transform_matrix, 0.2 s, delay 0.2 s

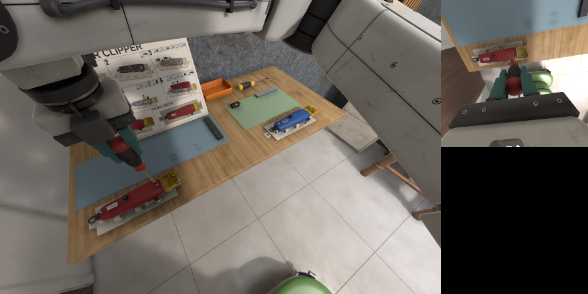R 735 246 1065, 1 0 -100, 5 -100 0, 29. Base. Head -28 54. Camera 506 161 1304, 51 -27 -81, -47 -88 0
matrix: 0.999 0.047 0.006 0.735 0.047 -0.999 0.001 0.246 0.006 -0.001 -1.000 1.065; gripper: 0.029
base: 0.000 0.000 0.000
head: -0.488 0.950

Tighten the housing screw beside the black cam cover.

matrix: 0.613 -0.790 0.000 0.734 -0.790 -0.613 -0.008 0.243 0.006 0.005 -1.000 1.062; gripper: 0.019
